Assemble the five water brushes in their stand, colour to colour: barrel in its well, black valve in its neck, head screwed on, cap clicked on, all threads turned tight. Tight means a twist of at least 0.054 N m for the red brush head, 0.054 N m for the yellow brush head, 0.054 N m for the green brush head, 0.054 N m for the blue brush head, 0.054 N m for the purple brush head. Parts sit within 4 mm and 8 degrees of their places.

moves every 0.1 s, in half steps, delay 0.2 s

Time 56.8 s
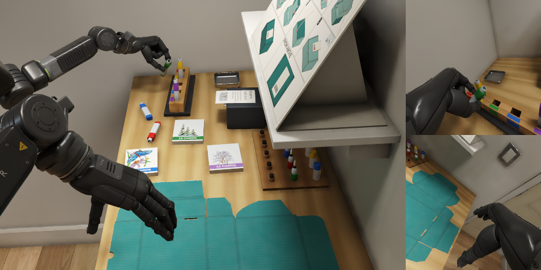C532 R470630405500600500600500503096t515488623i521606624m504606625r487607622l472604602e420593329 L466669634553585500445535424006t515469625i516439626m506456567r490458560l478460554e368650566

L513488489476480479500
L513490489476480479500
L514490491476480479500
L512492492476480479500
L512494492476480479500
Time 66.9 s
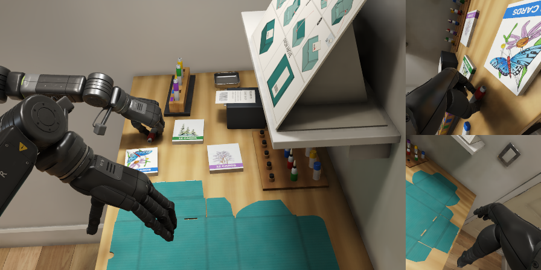C532 R470630404500600500600500503096t515488623i521606624m504606625r487607622l472604602e420593329 L459692569509587549402500518006t515469624i515438625m507456572r491460564l479461558e355647567

Lm500500497r500499498l500499498
Lm500500497r500499498
L500488506497496497500
L500466519493492492500i501505499r500499498l500500499
L501452534487486488500m500500499
L501452546481480483500
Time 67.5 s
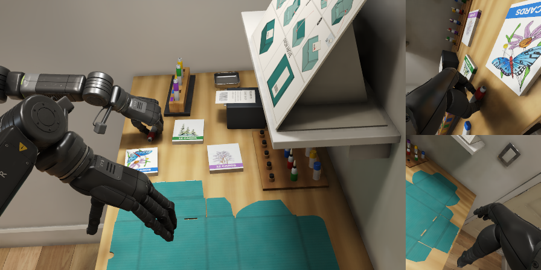C532 R470630404500600500600500503096t515488623i521606624m504606625r487607622l472604602e420593329 L459691570509587548401502516006t515469624i515439625m507456567r490459560l478460554e355647567

L502460552480476479500
L501466557477474478500
L502468559477476478500
L502472559478476480500
L501474557478476480500
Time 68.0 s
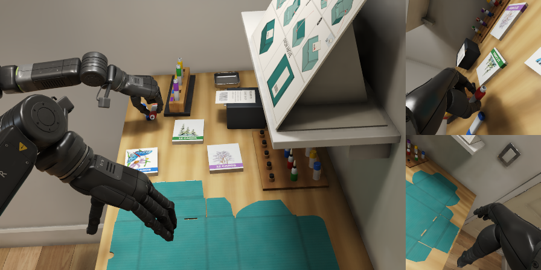C532 R469630404500600500600500503096t515488623i521606624m504606625r487607622l472604602e420593329 L459680584518593533403521492006t515469624i516439625m507456567r490458559l478460554e350645567

L501474557476476481500
L502474559476478481500
L502476561476478481500
L501476563476476479500
L501478563476476481500
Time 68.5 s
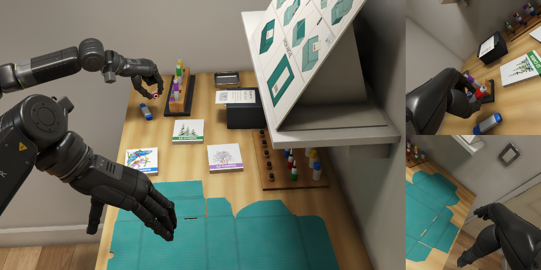C532 R469630405500600500600500503096t515488623i521606624m504606625r487607622l472604602e420593329 L460674598528594518410532469006t515469624i516439625m507456567r490458559l478460554e349647566

L504480564476476481500
L504480564478476480500
L504480566478476480500
L504480566476478481500
L505482568476476481500
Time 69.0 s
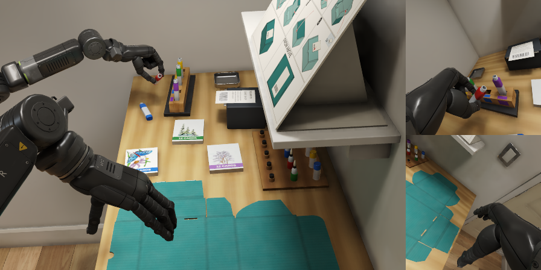C532 R469630405500600500600500503096t515488623i521606624m504606625r487607622l472604602e420593329 L461669614542591505426538444006t515469624i516439625m507456567r490458559l478460554e353648566

L506484566476476481500
L511484566476476481500
L512486564476476481500
L514490557477476483500
L515492550477476483500
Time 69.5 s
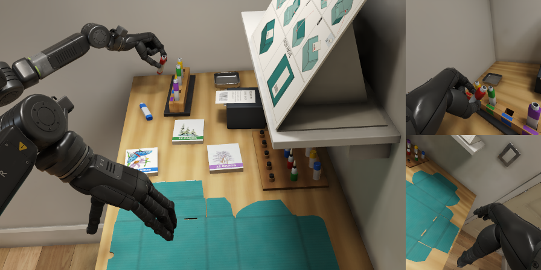C532 R470630405500600500600500503096t515488623i521606624m504606625r487607622l472604602e420593329 L464664634559581495449533420006t515469624i516439625m507456567r490458559l478460554e363648568

L519494546476476481500t500495499
L519496542478476480500r500500501
L522498537476476481500t501495499
L521500531476478481500
L523504528476478479500
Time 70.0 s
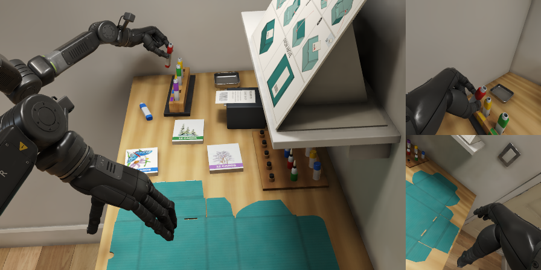C532 R470630405500600500600500503096t515488623i521606624m504606625r487607622l472604602e420593329 L468663645572569493470522407006t515469624i516439625m507456567r490458559l478460554e373647569

L524508526476478479500
L524514521477480483500
L521518516479484484500
L514518510488488489500
hold
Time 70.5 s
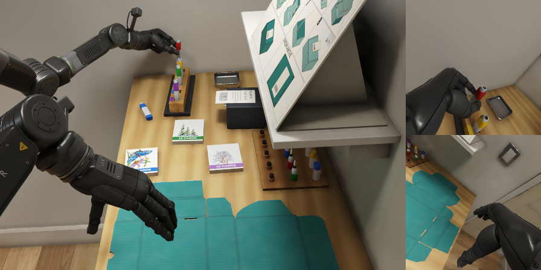C532 R470630405500600500600500503096t515488623i521606624m504606625r487607622l472604602e420593329 L475665652584554494490503401006t515469624i516439625m507456567r490458560l478460554e385646567

L500500500499498498500
hold
hold
hold
hold
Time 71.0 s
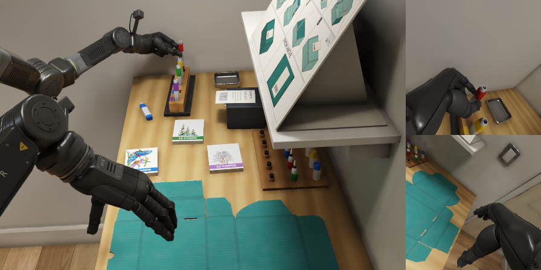C532 R470630405500600500600500503096t515488623i521606624m504606625r487607622l472604602e420593329 L476667653586550495494500400006t515469624i516439625m507456567r490458560l478460554e388646567

L499496498
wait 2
L499498498500498500500
L499502496500494500500
L498506494499494498500
L498508494501496497500
L499508498
L499508498
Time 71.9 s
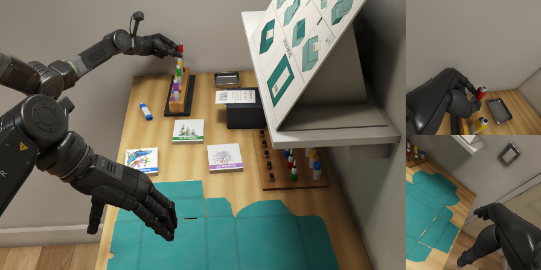C532 R470630405500600500600500503096t515488623i521606624m504606625r487607622l472604602e420593329 L476668653587550497497499400006t515469624i516439625m507456567r490458560l478460554e388647565

L499508498
L499508498
L501508497
L501506497
L499508498
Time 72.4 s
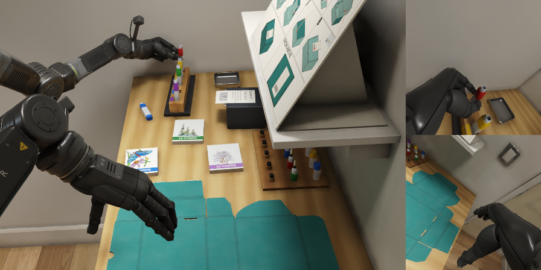C532 R470630405500600500600500503096t515488623i521606624m504606625r487607622l472604602e420593329 L476671653587549498498500400006t515469624i516439625m507456567r490458560l478460554e389648565

L499508498
L499508498
L499506498
L499508498
L499508498
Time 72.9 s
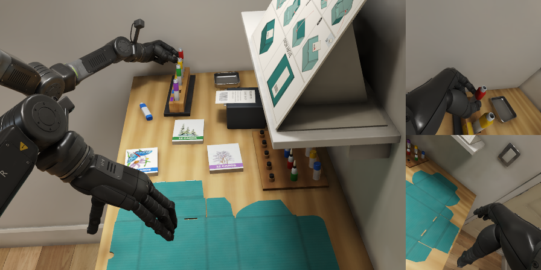C532 R470630405500600500600500503096t515488623i521606624m504606625r487607622l472604602e420593329 L476674653587549498498500400006t515469624i516439625m507456567r490458560l478460554e389648565

L499508498
L501506497
L501504497t500498499i500503499
L499502498t501500500i500501500
Lt500501500i500499500
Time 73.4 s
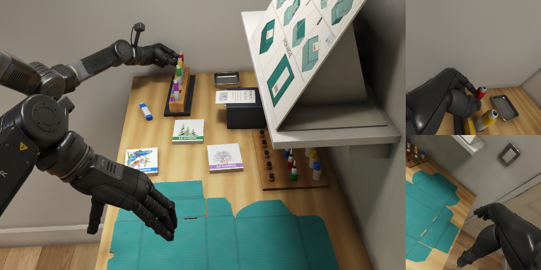C532 R470630405500600500600500503096t515488623i521606624m504606625r487607622l472604602e420593329 L476677653587549498498500400006t515469624i516439625m507456567r490458560l478460554e389648565

Lt500501500i500498500
Lt500502500i500497500
Lt500503500i500497500
Li500496500m500500502r500500501l500500501
Lm500501503r500501503l500500502
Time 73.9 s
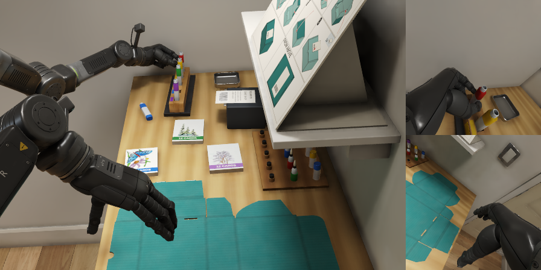C532 R470630405500600500600500503096t515488623i521606624m504606625r487607622l472604602e420593329 L476677653587550498498500400010t515471624i516436626m507456566r490458560l478460554e389648565

Lm500501504r500502503
Lt500501500m499501504r500502503l500500502
Li499499500r500500502
Lm500500502r500500502l500500502
Lm500500502r500499503l501501503
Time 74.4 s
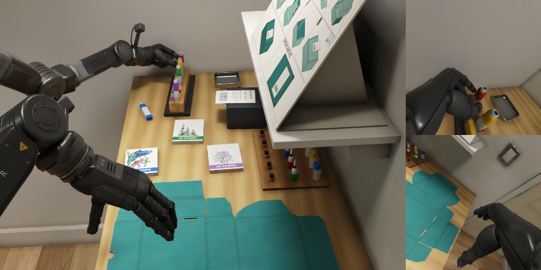C532 R470630405500600500600500503096t515488623i521606624m504606625r487607622l472604602e420593329 L476677653587549498498500400013t515473624i516433626m506457571r490461563l478460556e389648565

hold
Lm500499502
L497494497
L480490490501508504500
L463484479503516508500
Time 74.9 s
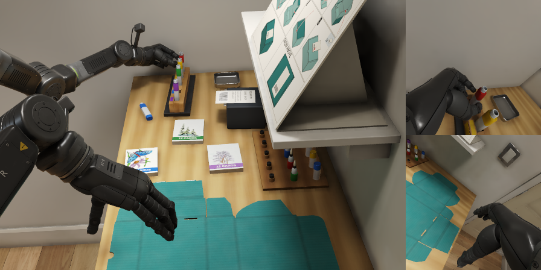C532 R470630405500600500600500503096t515488623i521606624m504606625r487607622l472604602e420593329 L476677653587549498498500400014t515474624i515432626m506457574r490460566l479461559e389648565

L456484467506526511500
L459490457509532514500t500501500
L465496449509536514500
L467498442509536514500i500499500
L465500436508538512500
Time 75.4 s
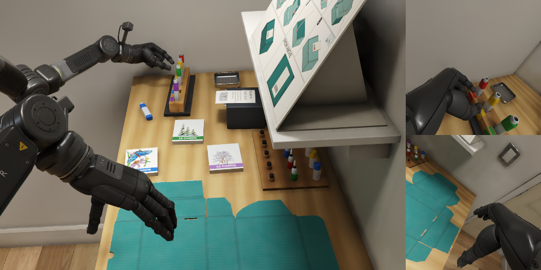C532 R470630405500600500600500503096t515488623i521606624m504606625r487607622l472604602e420593329 L467675645580557484478504402015t515474624i515432626m507456574r490460566l479461559e378650566

L463502430508538512500t500501500
L462502429508538510500
L463504426508536510500t500501500i500499500
L466506427508536510500t500501500
L469506430508536510500t500501500
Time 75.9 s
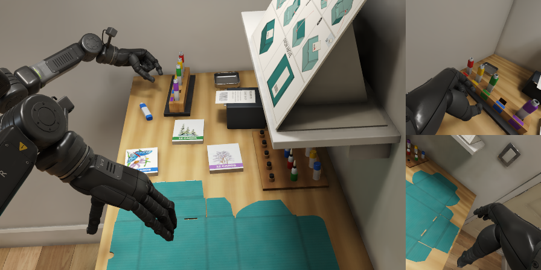C532 R469630405500600500600500503096t515488623i521606624m504606625r487607622l472604602e420593329 L457676627565567465447507415016t515475624i515431626m507456574r490460566l479461559e364651564

L470506434508536510500
L469506437506536511500e466488501
L475504447505530509500
L481502458505524507500
L489502474
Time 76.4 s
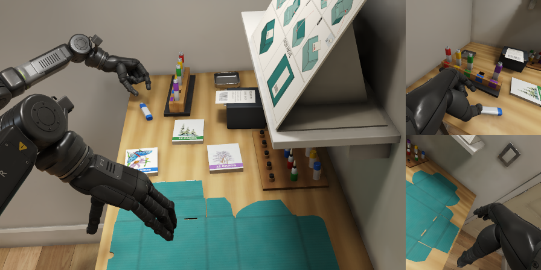C532 R469630405500600500600500503096t515488623i521606624m504606625r487607622l472604602e420593329 L447679610545575453423506436018t515476624i515430626m507456574r490460566l479461559e353651563

hold
L501498497500502500500
hold
hold
L502498499 B504502502
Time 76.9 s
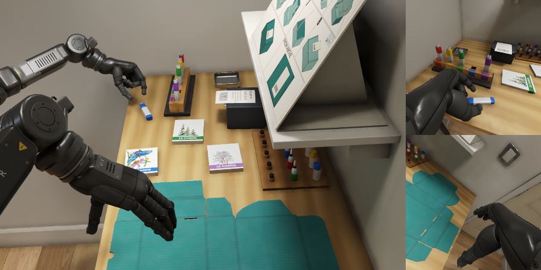C532 R469630405500600500600500503096t515488623i521606624m504606625r487607622l472604602e420593329 L445679605540577450418506443018t515476624i515430626m507456574r490460566l479461559e350650562

B515508506
B528515512
B538521516
B542523517
B538521515
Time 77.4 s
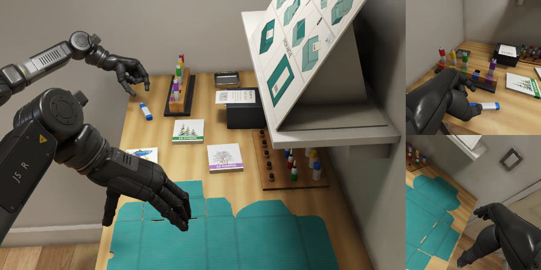C532 R481630413501600501600499506096t515488623i521606624m504606625r487607622l472604602e434593337 L450679613541577452420506441018t515476624i515430626m507456574r490460566l479461559e358650568

B527514511
B511506505
hold
hold
hold
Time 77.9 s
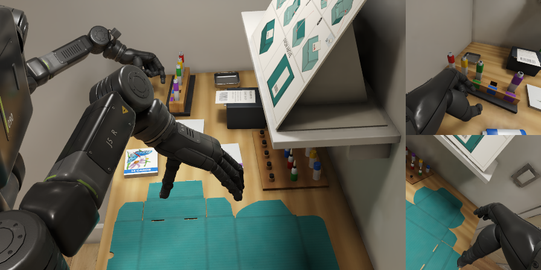C532 R494631425500600500600500509096t515488623i521606624m504606625r487607622l472604602e448593345 L457679624543577453422505438018t515476624i515430626m507456574r490460566l479461559e365650574

hold
hold
hold
hold
hold
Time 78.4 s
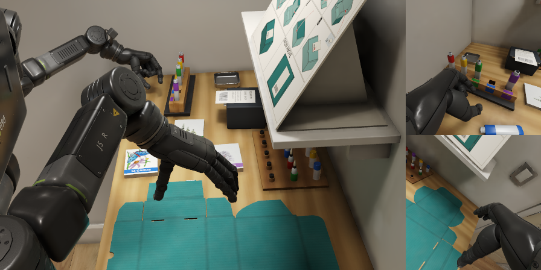C532 R494631425500600500600500509096t515488623i521606624m504606625r487607622l472604602e449593345 L457680623543577453422505438018t515476624i515430626m507456574r490460566l479461559e365650574

L492494479503510503500
L487492462504520507500
L484492450507526509500
L481492447507528509500
L480492445507528510500
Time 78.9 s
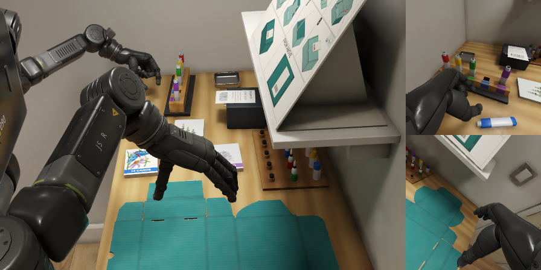C532 R494630424500600500600500509096t515488623i521606624m504606625r487607622l472604602e449593345 L454679618536579451416504445018t515476624i515430626m507456574r490460566l479461559e363649574

L481496449507528510500
L488508464504520507500
L495520481
L500516492
hold
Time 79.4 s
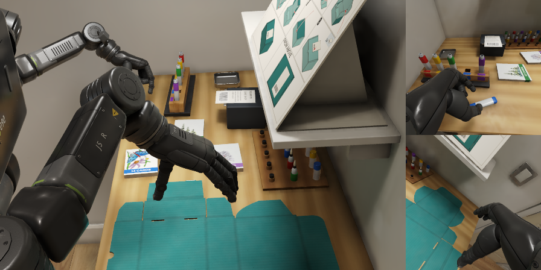C532 R494630424500600500600500509096t515488623i521606624m504606625r487607622l472604602e449593345 L449679607519584449406500465018t515476624i515430626m507456574r490460566l479461559e359647574

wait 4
L502500499
hold
hold
L502498499
hold
hold
L502516499
L502532499500502500500
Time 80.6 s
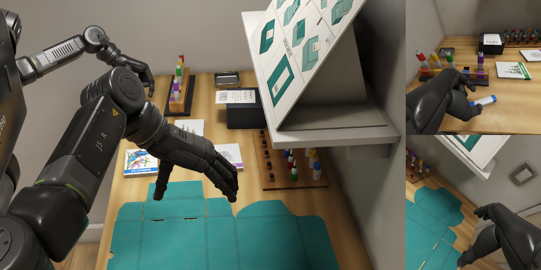C532 R494630424500600500600500509096t515488623i521606624m504606625r487607622l472604602e449593345 L449681607520584449406500465018t515476624i515430626m507456574r490460566l479461559e359648574

L502540499
L504536499
L501532498
L501526498
L502514499
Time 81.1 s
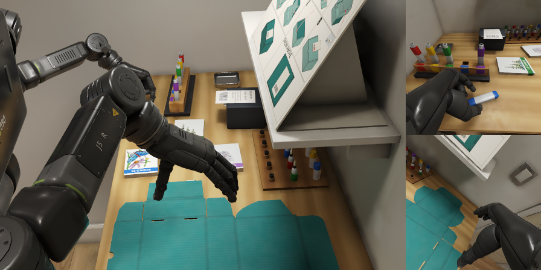C532 R494630424500600500600500509096t515488623i521606624m504606625r487607622l472604602e449593345 L450690607519584449406500466018t515476624i515430626m507456574r490460566l479461559e361650572

hold
L499500498501500502500
Lt500498500i500503500
R502500499 Lt499492500i500509500
Lt500489500i501512500
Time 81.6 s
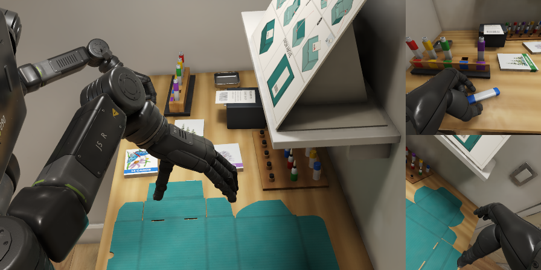C532 R494630424500600500600500509096t515488623i521606624m504606625r487607622l472604602e449593345 L450692607519584449406500465018t515476624i515430626m507456574r490460566l479461559e361651572

Lt500499500i500503499
Lt500494499i501507498m500500499r500500499l500500499
Lt500491497i501510496m500500497r500500497l500500497
Lt500492498i501508498l501500497
Lt500491498i501507498m500500497r500500497
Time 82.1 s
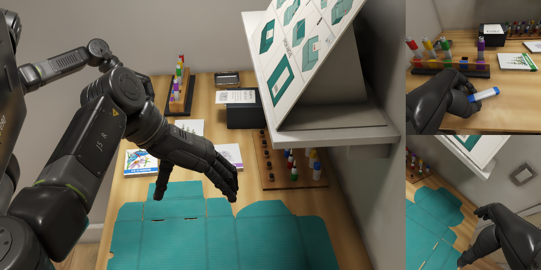C532 R494630424500600500600500509096t515488623i521606624m504606625r487607622l472604602e449593345 L449692607519584449406500465007t516470624i516438625m507456574r490460566l479461559e361651572

Lt499495499i500504499m500500497r500500497l501499498
Lm500500497l500500498
Li501505499m500500497r500500497l500500498
Lt500496499i501504499m500500497l500499498
L504492499503504497500m500500497r499499498
L506476500510510491500t499496499
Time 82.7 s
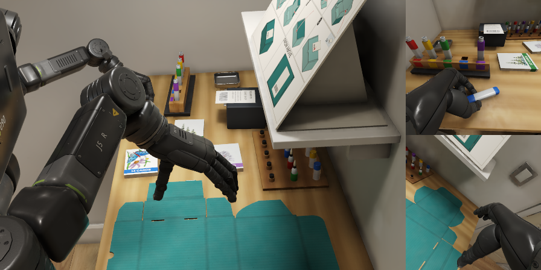C532 R494630424500600500600500509096t515488623i521606624m504606625r487607622l472604602e449593345 L449692607519584449406500465006t516469624i515439625m507456569r491460561l479461555e361651572

L508466500515516487500i500504499
L508468500518522484500t500496499m500500501l500500501
L511474501520524484500
L511478501520526482500
L511480501520526484500
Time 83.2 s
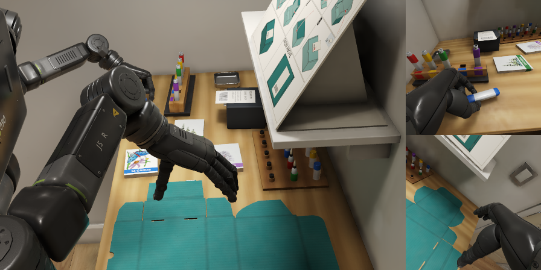C532 R494630424500600500600500509096t515488623i521606624m504606625r487607622l472604602e449593345 L451687607521587456403512479006t515469624i515439625m507456566r490459559l479459553e362650573

L511480501522526481500
L511482501522524481500
L510484499520524482500
L511484501520524484500
L513482503522524483500
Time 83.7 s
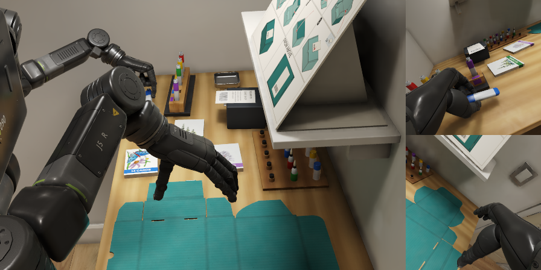C532 R494630424500600500600500509096t515488623i521606624m504606625r487607622l472604602e449593345 L453683608526591467404528502006t515469624i515439625m507456567r490459559l478459554e364651573

L513482503522524483500
L513482503522526481500
L515480502522526481500
L515480502522524483500
L516480504522522483500
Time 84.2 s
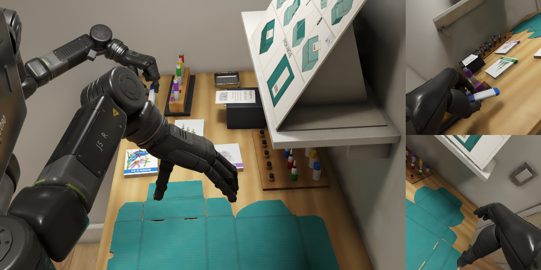C532 R494630424500600500600500509096t515488623i521606624m504606625r487607622l472604602e449593345 L457678610535591479415540533006t515469624i515439625m507456567r490459559l478459554e369650576

L518478503522524483500
L520476505522524483500
L521476507522524483500
L520478505522522481500
L522478504524522481500
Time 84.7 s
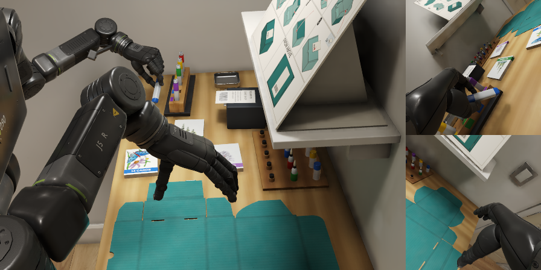C532 R494630424500600500600500509096t515488623i521606624m504606625r487607622l472604602e449593345 L461673611545589488429543556006t515469624i515439625m507456567r490459559l478459554e373649578

L522478504524522481500
L522480504524522483500
L519486503524522483500
L518486503524524483500
L515488502524522483500
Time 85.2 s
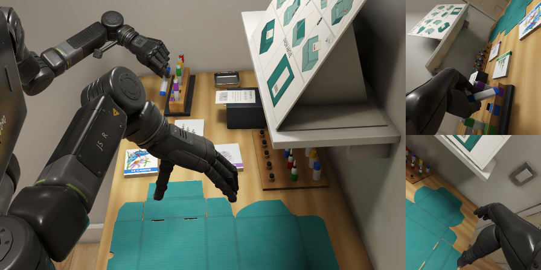C532 R494630424500600500600500509096t515488623i521606624m504606625r487607622l472604602e449593345 L467668613557582496450539577006t515469624i515439625m507456567r490459559l478459554e379647581

L513490503524522483500
L511492501524522483500
L509492502525522485500
L508494500525520485500
L509496502526520482500
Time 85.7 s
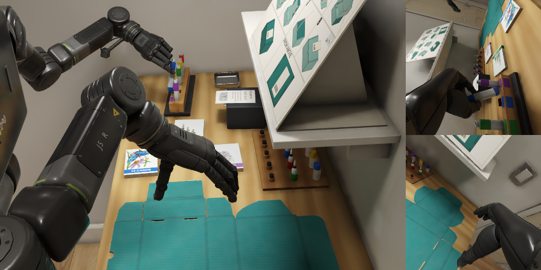C532 R494630424500600500600500509096t515488623i521606624m504606625r487607622l472604602e449593345 L472665614570571500475525594006t515469624i515439625m507456567r490459559l478459554e384645584

L508498500526522482500
L508500500527522484500
L506506500523520485500
L504514501520516488500
L504514499512512492500
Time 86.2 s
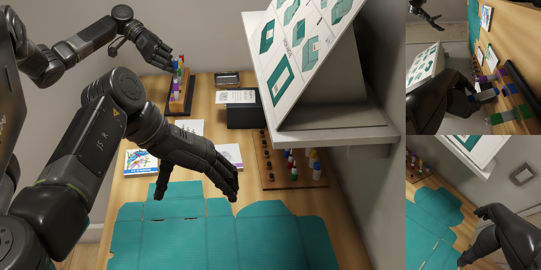C532 R494630424500600500600500509096t515488623i521606624m504606625r487607622l472604602e449593345 L474664615580561501494506600006t515469624i515439625m507456567r490459559l478459554e386644584

hold
L499498498502500499500
hold
L499498498
hold
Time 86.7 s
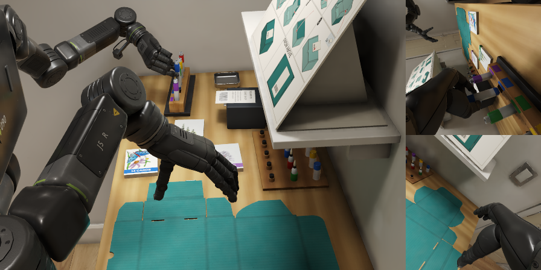C532 R494630424500600500600500509096t515488623i521606624m504606625r487607622l472604602e449593345 L475667615583555499503497600006t515469624i515439625m507456567r490459559l478459554e387644584

L501502498496502499500
L499506498492502500500
L499508498
L499508498t501495499i500504499
L499508498
